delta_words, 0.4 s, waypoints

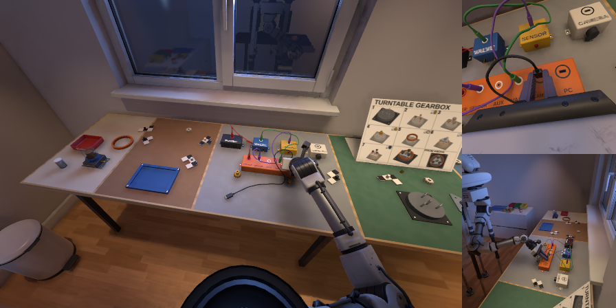R 272 591 557, 14 65 75, 98 0 -18, 16. Base. Head 10 44. Camera 1409, 0 70 72, 100 0 0

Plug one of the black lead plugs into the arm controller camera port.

R down 2 tipaway 1 open 19 B500500500 E501500
